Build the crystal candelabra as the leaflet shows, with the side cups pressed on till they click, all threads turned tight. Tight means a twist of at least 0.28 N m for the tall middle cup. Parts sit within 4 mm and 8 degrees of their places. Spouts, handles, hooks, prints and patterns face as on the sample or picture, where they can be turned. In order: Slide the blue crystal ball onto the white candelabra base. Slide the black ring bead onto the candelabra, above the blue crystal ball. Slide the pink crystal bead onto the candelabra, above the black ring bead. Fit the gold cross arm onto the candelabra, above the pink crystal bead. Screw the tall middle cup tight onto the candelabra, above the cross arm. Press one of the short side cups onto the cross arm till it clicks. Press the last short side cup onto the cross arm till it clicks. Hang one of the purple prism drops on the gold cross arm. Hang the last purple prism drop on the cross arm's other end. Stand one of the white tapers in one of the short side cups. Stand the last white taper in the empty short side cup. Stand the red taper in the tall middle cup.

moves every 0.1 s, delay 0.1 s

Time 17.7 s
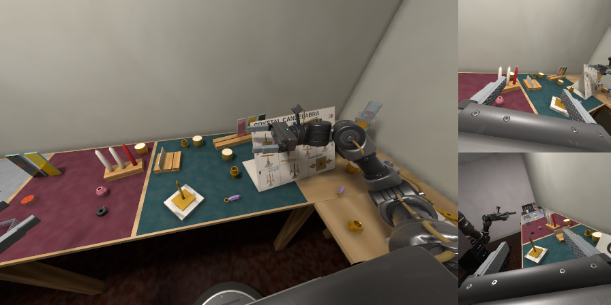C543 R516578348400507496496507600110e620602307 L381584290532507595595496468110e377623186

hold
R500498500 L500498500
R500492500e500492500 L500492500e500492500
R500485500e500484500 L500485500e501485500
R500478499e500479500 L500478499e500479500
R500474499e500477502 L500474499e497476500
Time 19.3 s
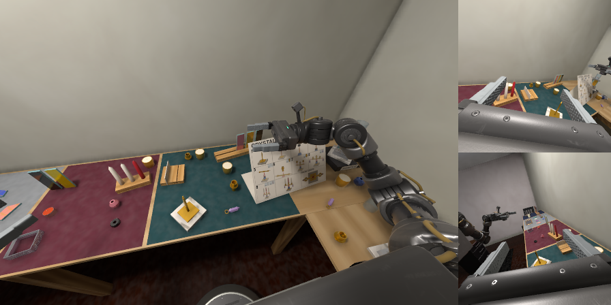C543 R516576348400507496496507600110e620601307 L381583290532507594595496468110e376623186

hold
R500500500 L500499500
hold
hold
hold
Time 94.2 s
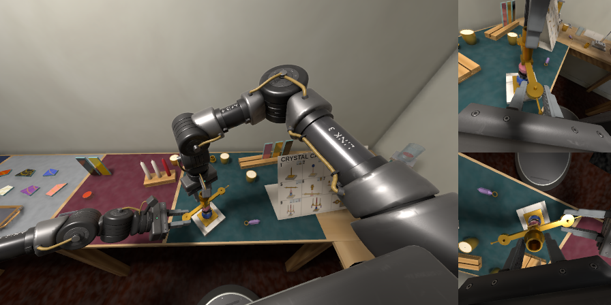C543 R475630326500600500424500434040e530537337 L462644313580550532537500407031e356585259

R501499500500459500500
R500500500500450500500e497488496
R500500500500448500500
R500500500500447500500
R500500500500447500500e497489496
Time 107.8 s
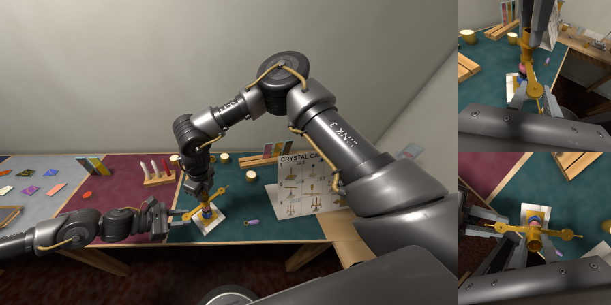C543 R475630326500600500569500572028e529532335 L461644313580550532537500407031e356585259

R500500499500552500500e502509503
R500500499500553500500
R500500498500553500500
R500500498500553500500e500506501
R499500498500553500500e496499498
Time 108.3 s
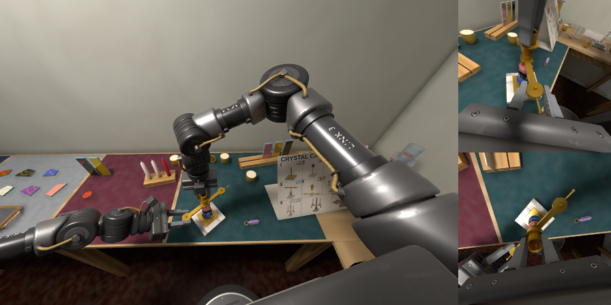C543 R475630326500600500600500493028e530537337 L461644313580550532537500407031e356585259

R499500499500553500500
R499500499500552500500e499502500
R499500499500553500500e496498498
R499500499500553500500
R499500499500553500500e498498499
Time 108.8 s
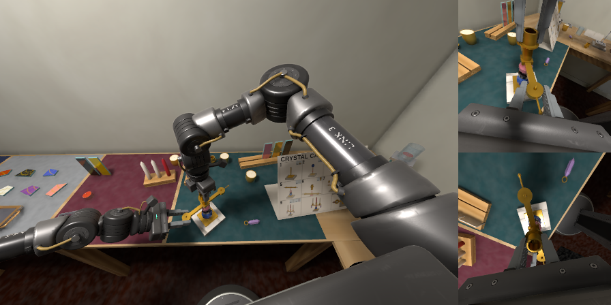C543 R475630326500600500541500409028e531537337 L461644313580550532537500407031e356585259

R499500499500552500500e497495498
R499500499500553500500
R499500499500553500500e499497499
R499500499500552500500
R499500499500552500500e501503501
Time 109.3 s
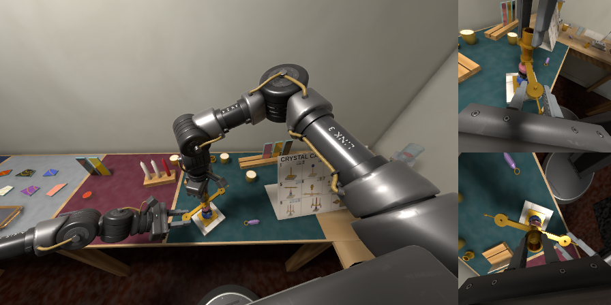C543 R475630326500600500447500415028e530537337 L461644313580550532537500407031e356585259

R499500500500549500500
R499500500500531500500
R499500500500512500500
hold
hold
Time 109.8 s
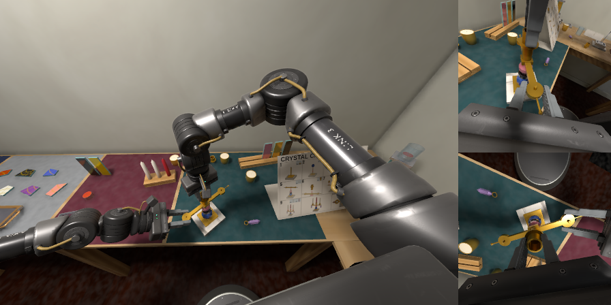C543 R475630326500600500420500440028e531539337 L461644313580550532537500407031e356585259

R499500500500500500512
hold
hold
hold
R501500500500496500500
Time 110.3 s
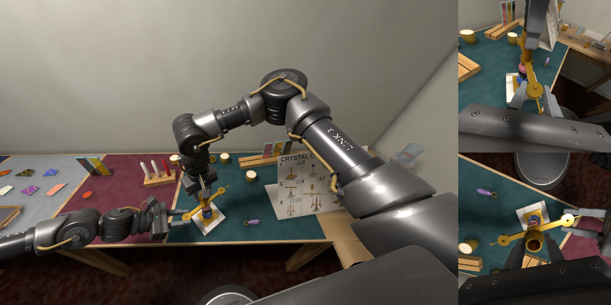C543 R475630326500600500420500440040e531539337 L462644313580550532537500407031e356585259

R501500500500478500500
R501500500500458500500
R500500500500448500500e496488496
R500500500500447500500
R500500500500447500500
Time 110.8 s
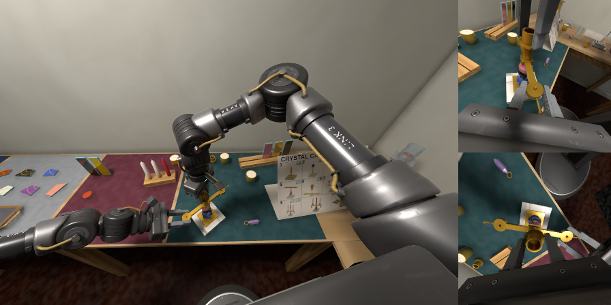C543 R475630326500600500487500401040e530535336 L462644313580550532537500407031e356585260

R500499500500447500500e497488496
R501500500500448500500
R500500500500447500500
R500500500500447500500e496488495
R500499500500447500500
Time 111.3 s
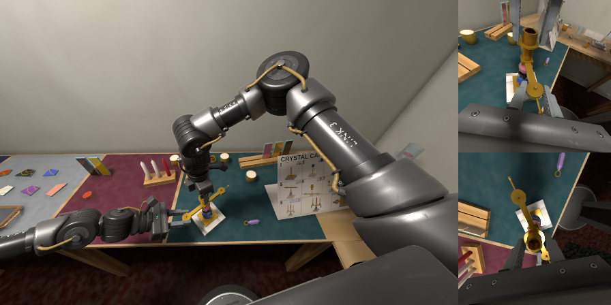C543 R475630326500600500568500427040e528529334 L462644313580550532537500407031e356585259

R500499500500448500500
R500500500500448500500e495489494
R501500500500447500500
R501500500500447500500
R500500500500447500500e494489493
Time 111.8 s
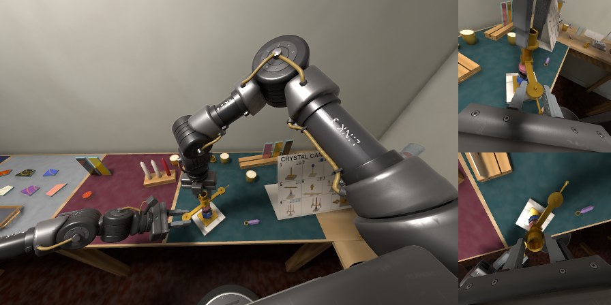C543 R475630326500600500597500525040e525524331 L462644313580550532537500407031e356585259

R500500500500447500500
R500499500500447500500e497494496
R501500500500447500500
R501500500500447500500e500498499
R500500500500447500500e502502502
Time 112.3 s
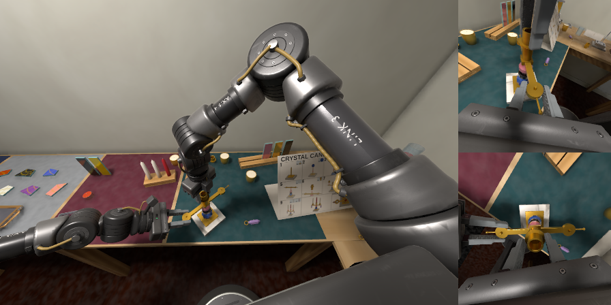C543 R475630326500600500543500590040e523520328 L462644313580550532537500407031e356585259

R500500500499447500500
R501500500500447500500e501500501
R501500500500447500500
R500500500500447500500e500500500
R500499500500447500500e500501500
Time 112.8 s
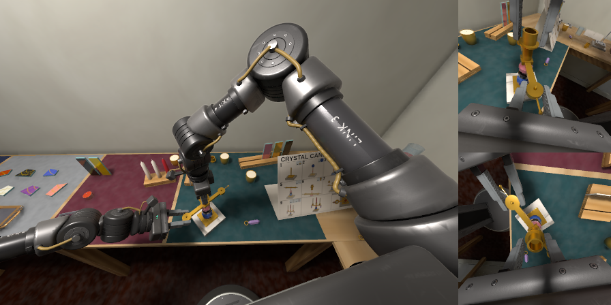C543 R475630326500600500441500581040e523520329 L462644313580550532537500407031e356585260

R500500500499447500500e502502502
R501500500500447500500e501501501
R501500500500447500500
R501500500500447500500
R500499500500450500500
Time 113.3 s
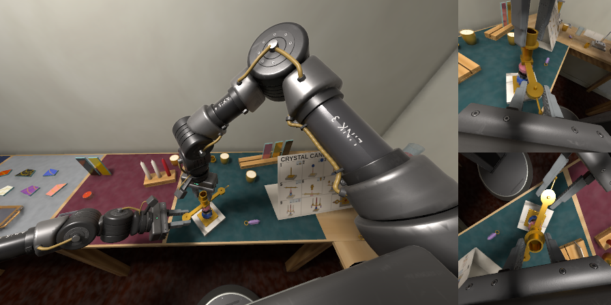C543 R475630326500600500400500496040e523519328 L462644313580550532537500407031e356585259

R500500500500468500500
hold
hold
hold
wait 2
R500500500500500500460
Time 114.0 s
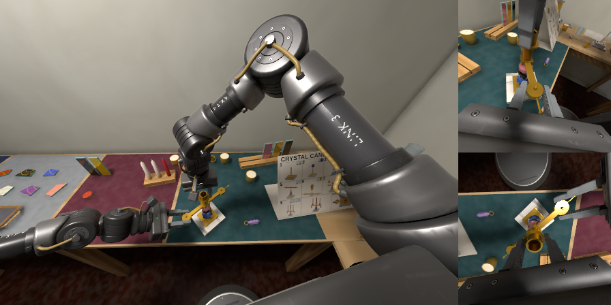C543 R475630326500600500402500478040e522518327 L462644313580550532537500407031e356585259

hold
hold
hold
hold
hold
R500500500500511500500
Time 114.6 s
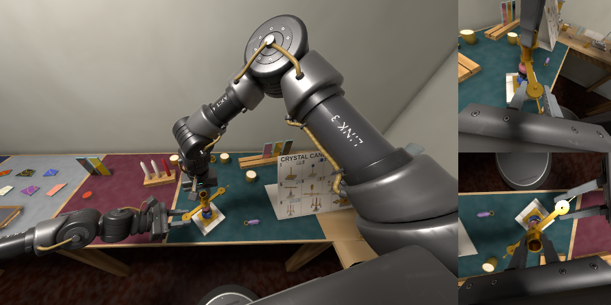C543 R475630326500600500402500480028e521518327 L461644313580550532537500407031e356585259

R500500500500532500500
R500500499500548500500
R500500499500552500500
R500500499500553500500e505509506
R500500499500553500500
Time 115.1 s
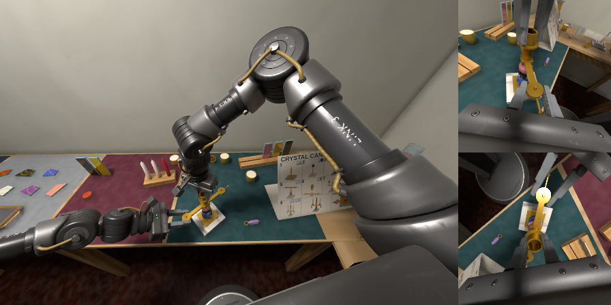C543 R475630326500600500416500554028e524522330 L461644313580550532537500407031e356585259

R500500499500553500500
R500500499500553500500
R500500499500552500500
R500500499500553500500e504509505
R500500499500553500500
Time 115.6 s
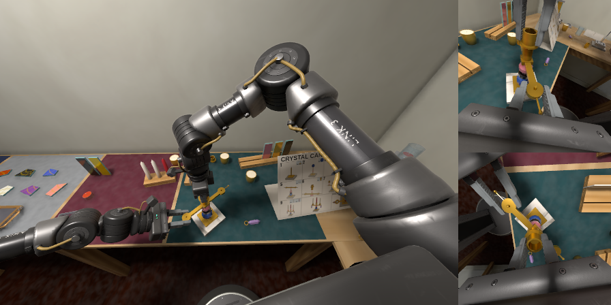C543 R475630326500600500498500600028e527528333 L462644313580550532537500407031e356585259

R500500499500553500500
R500500499500553500500
R500500499500553500500
R500500499500553500500e502510503
R500500499500553500500
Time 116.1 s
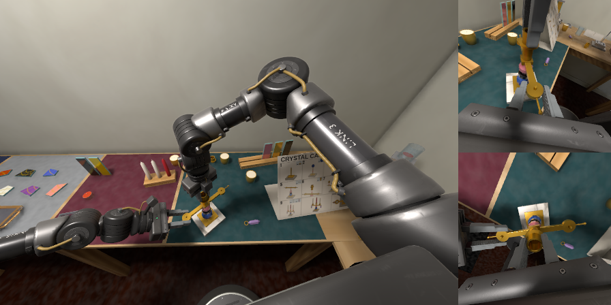C543 R475630326500600500587500549028e530534336 L461644313580550532537500407031e356585259

R500500499500553500500
R499500499500553499500
R499500499500552499500e497500499
R499500499500552499500e497495498
R499500499500553499500
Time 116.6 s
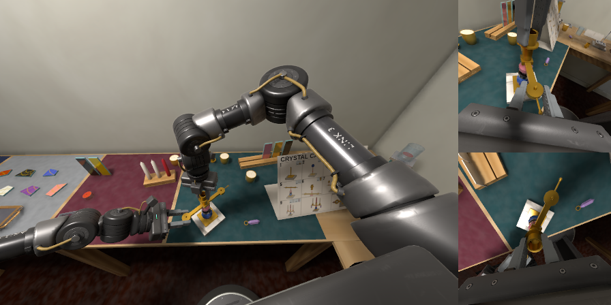C543 R475630327500600500594500465028e530537337 L461644313580550532537500407031e356585259

R499500499500553499500e498498499
R499500499500553500500
R499500499500553499500e498502500
R499500499500553500500e497496498
R499500499500553500500
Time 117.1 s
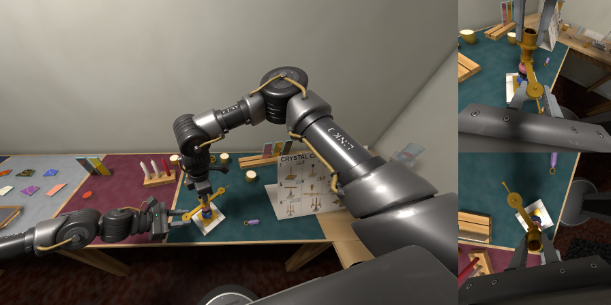C543 R475631326500600500523500403028e530537337 L461644313580550532537500407031e356585259

R499500499499553500500e500501500
R499500499499553500500e498498499
R499500499499552500500
R499500499499553500500
R499500499499541500500e500507501
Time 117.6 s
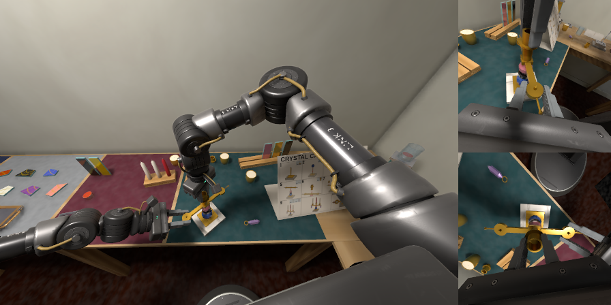C543 R475631326500600500427500432028e530539337 L461644313580550532537500407031e356585259

R499500499500521500500
hold
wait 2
R499500500499499500512
hold
hold
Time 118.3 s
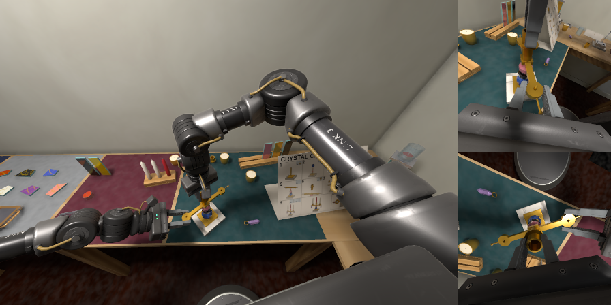C543 R475630326500600500420500441028e530539337 L461644313580550532537500407031e356585259

hold
R501501500
hold
R501500499500488500500
R500500500500468500500
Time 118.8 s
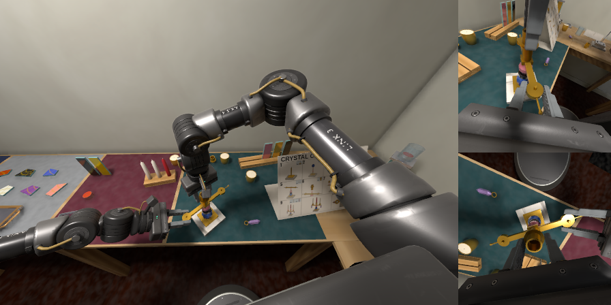C543 R475631326500600500421500439040e530539337 L462644313580550532537500407031e356585259

R500500500500453500500
R500499500500447500500e496488496
R501499500500447500500
R500500500500447501500
R500500500500447501500e497488496
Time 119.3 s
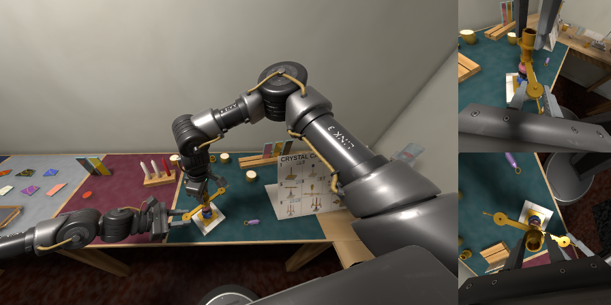C543 R475631326500600500497500400040e529534336 L462644313580550532537500407031e356585260

R501500500500448500500
R500499500500447500500
R500500500500447500500e494489494
R500500500500447500500
R501500500500447500500
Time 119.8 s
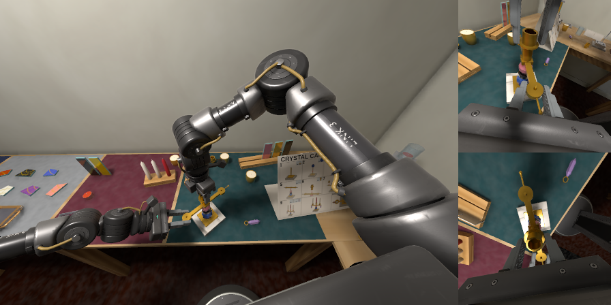C543 R475631326500600500581500441040e527528333 L462644313580550532537500407031e356585259

R500499500500447500500
R500500500500447500500e494488493
R500500500500447500500
R501499500500447500500
R501499500500447500500
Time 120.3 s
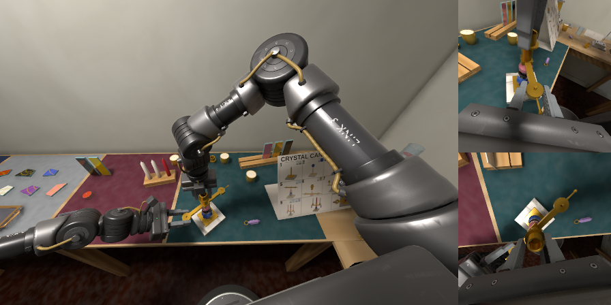C543 R475630326500600500590500544040e524522330 L462644313580550532537500407031e356585259

R501500500500448500500e499496498
R500500500499447501500
R500500500499447500500e501500501
R501500500500447500500
R501500500500447500500e500499500
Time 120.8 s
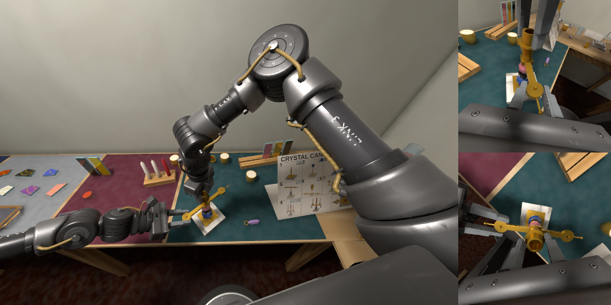C543 R475631326500600500524500597040e523521329 L462644313580550532537500407031e356585259

R500500500500447500500e501501501
R500500500500447500500
R501500500500447500500e502501501
R500500500500448500500
R500500500499447500500e501501501
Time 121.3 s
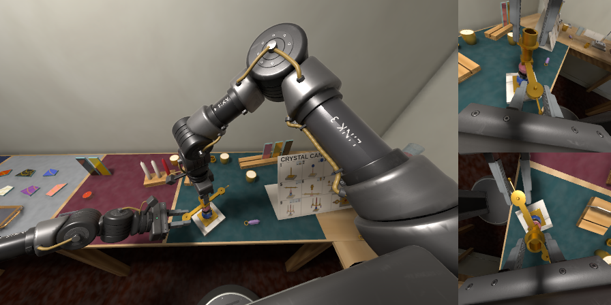C543 R475631326500600500426500567040e523521329 L462644313580550532537500407031e356585259

R500499501500447500500
R500500500500447500500
R501500500500447500500
R501500499499459500500
R500500500500479500500
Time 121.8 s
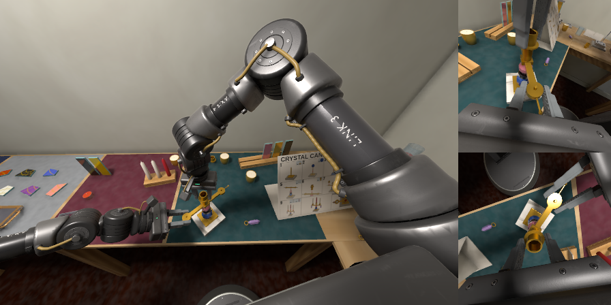C543 R475631326500600500402500482040e521518327 L462644313580550532537500407031e356585260

hold
hold
R500500500500501500460
hold
hold
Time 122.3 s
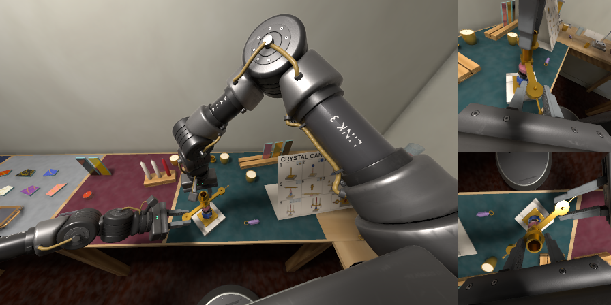C543 R475631326500600500403501478037e521518326 L462644313580550532537500407031e356585259

hold
hold
hold
R500499500500504501500
R500499500500523501500
R500499500500543501500
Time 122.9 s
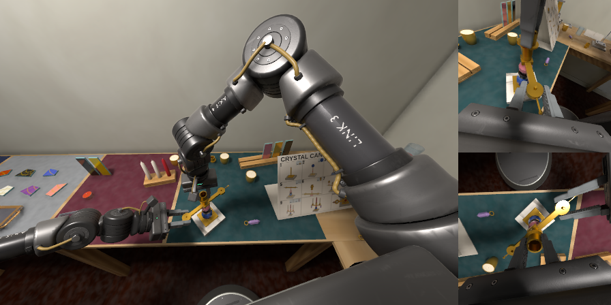C543 R475631326501600500400501491027e522519327 L462644313580550532537500407031e356585259

R500499500500553501500
R500499500500555501500
R500499499500556501500
R500499499500557501500
R500499499501556501500
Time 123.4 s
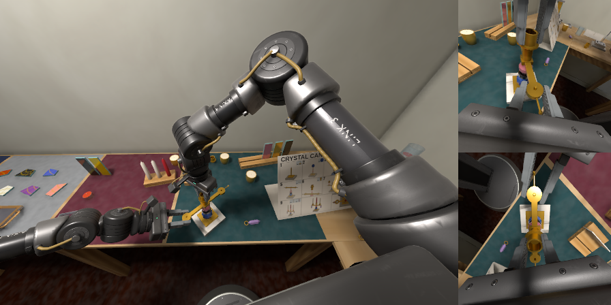C543 R475631326501600500432501573027e526525331 L462644313580550532537500407031e356585259

R500499499501556500500
R500499499501556500500e503509504
R500499499501556500500
R499499499501556500500
R500499499501556500500
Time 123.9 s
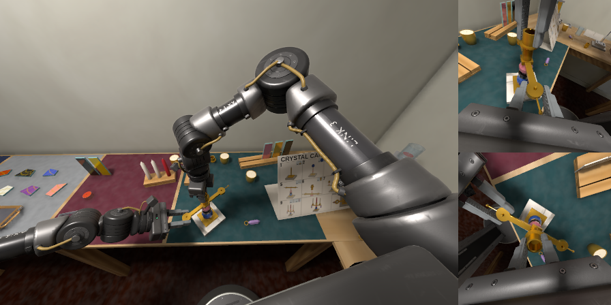C543 R475631326500600499538501592027e529531335 L462644313580550532537500407031e356585259

R499499499501555500500
R499499499501555499500e502508503
R499499499501556499500
R499499499500557499500
R499499499500556499500e498502500
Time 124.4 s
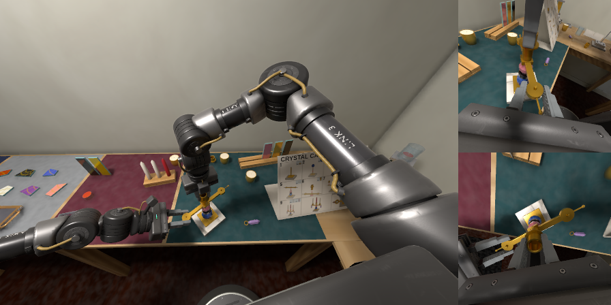C543 R475631326500600500597500525027e531538337 L461644313580550532537500407031e356585259

R499499499500556499500e496497498
R499499498500556499500
R499499498500556499500e497496498
R499499499499556499500
R499499499499557499500e497500499
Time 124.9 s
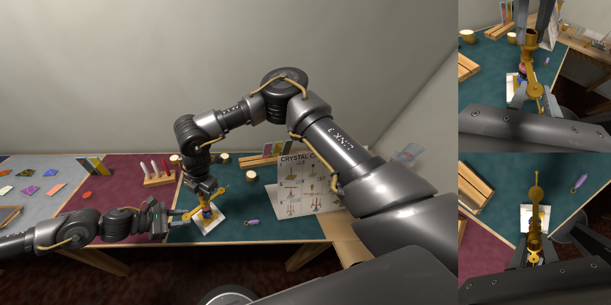C543 R475631326499600500572501430027e530537337 L461644313580550532537500407031e356585259

R499499499499557499500e497496498
R499499499499556500500
R499499499499557500500e498499499
R499499499499557500500e498497499
R499499499499558500500
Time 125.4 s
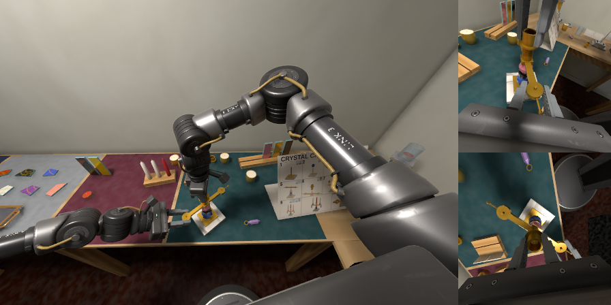C543 R475631326500600501467501405027e530537337 L461644313580550532537500407031e356585259

R499499499499554500500
R499499500499535500500
hold
hold
hold
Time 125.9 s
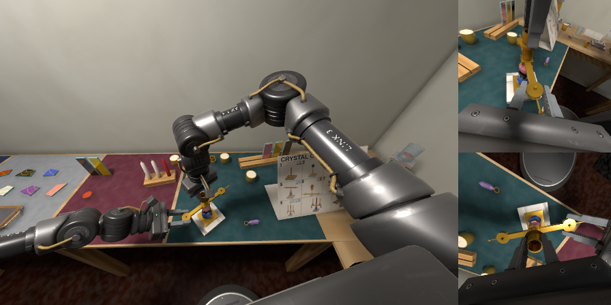C543 R475631326500600501426501432027e530540337 L461644313580550532536500407031e356585260

R499500499499502500521 L501499500500499500521
R499501499
hold
R501501500500501500500 L501499500
hold
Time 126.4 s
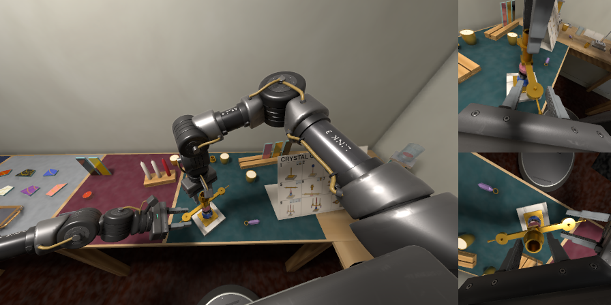C543 R475631326500600500425500434048e530540337 L462644313580550532537500407052e356585260

hold
hold
hold
R503487499500500500505e504487499 L494489497
R509476498e509472497 L488477495
R525478494499500500500e522470500 L483470494499499500500
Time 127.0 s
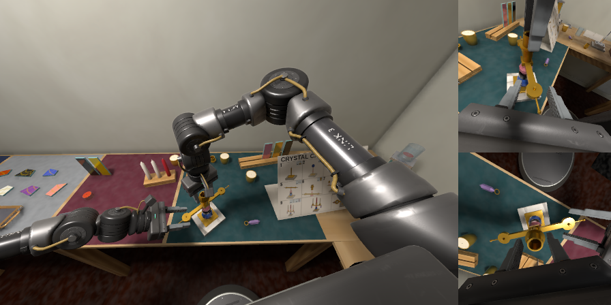C543 R478625325500600500425500434053e532535337 L458637311580550532538500407052e354581257

R542488491498501499500e535482505 L481471493498496501500
R553495490498501499500 L481478497496491502500
R557500490498501499500 L482487501493486503500
R556503490497501499500 L482494503492484504500
R555506489497501498500 L482496503492484505500e496486497
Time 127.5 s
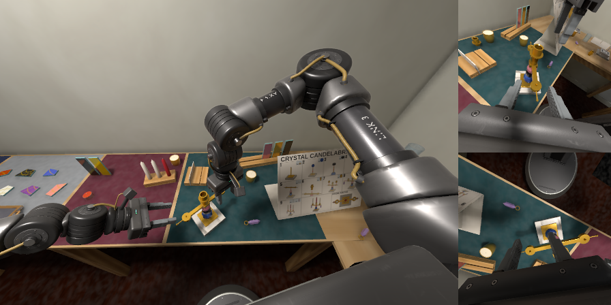C543 R505624320501600496424499435053e555530340 L448629311569558543557493418052e348572249

R555509488497501497500 L482496502492484504500e497483500
R554512488497501498500 L482496501492483504500e497485500
R553515487497502498500 L482496501492483504500
R553516487497502498500e542512495 L483496502492484505500
R553518487497502497500 L482496502491484505500
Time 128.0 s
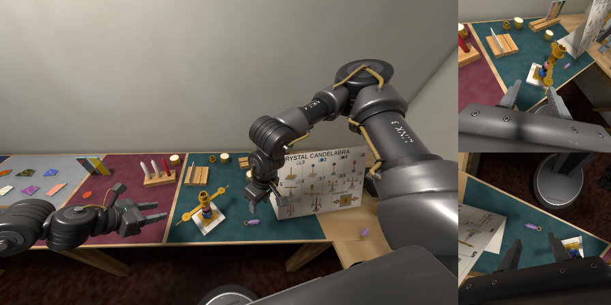C543 R534631314505599491422498437053e580536340 L438627312550570552579488440052e347564250

R551519487497502497500 L482496501491483504500
R551520485497502498500 L481496501492483504500
R550519485497502498500 L482496500492484505500
R551519484497502497500e545513482 L482496500491484505500
R551518483497502497500e536497481 L482496500491483504500
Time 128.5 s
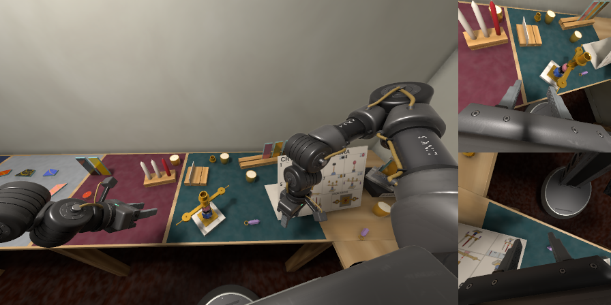C543 R559641306508599486420498440053e605546333 L429625312530580552593487466052e350553258

R550517482497502498500e533488479 L482497500492483504500
R549515481498502498500e543503472 L481496499492483505500
R550514480498502498500e554524460 L481496499491483505500
R552513479497502498500e556527451 L483495498491483505500
R553512477497503497500e554521445 L483495498491483505500
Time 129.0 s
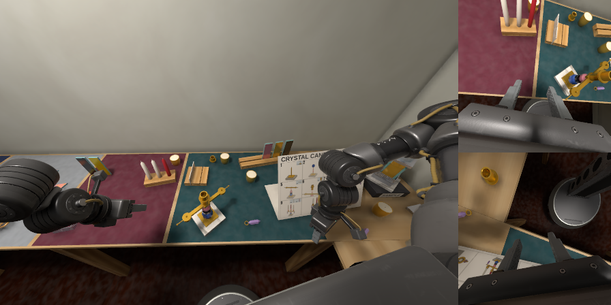C543 R589650295511597480417498444053e630551314 L418622312506589545600493501052e357539268

R551510476498503497500e548519440 L482495498491483504500
R548508475498502497500e542519434 L481497498492484504500
R547506474498502497500e535516431 L483497498493486504500
R547505472498502497500 L490498498495491503500
R546505472498503497500e521503438
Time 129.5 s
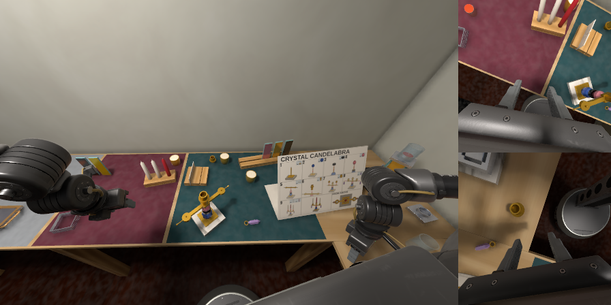C543 R612654282514596476415499447053e651559279 L411621311492594534597500525052e364530274

R538503475e513496452
R528501481499501498500e507491468 L500500500
R515500490499501498500e504493485
R503500498
hold
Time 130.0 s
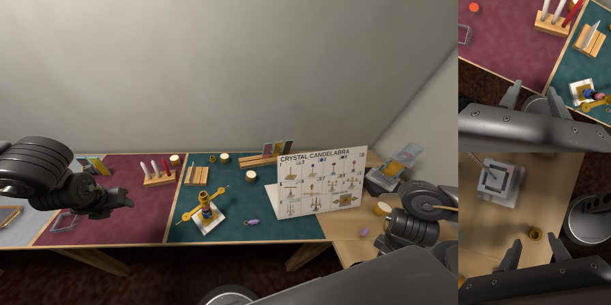C543 R625655274516595473414500450053e655557264 L411620311491594533597500525052e364530274

hold
R501512499
R502524497
R503529497
R503527497
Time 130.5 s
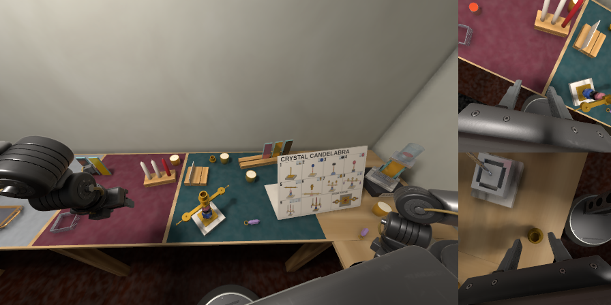C543 R626664273516595473414500450053e654558268 L411620311491594533597500525052e364530274

R502522497
R501517497
R500509498
hold
R500500500
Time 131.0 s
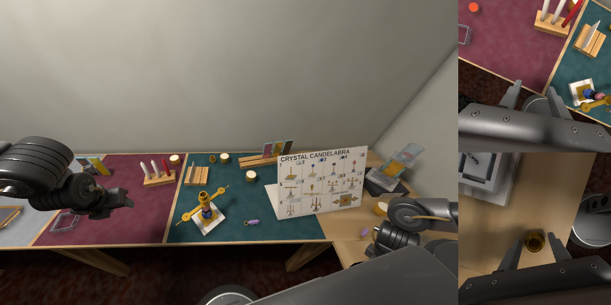C543 R626671272516595473414500450053e653560272 L411620311491594533597500525052e364530274

hold
R500500500500500500460
R500500500500500500460
R500499500500500500460 L500500500
R500499500500500500467
hold
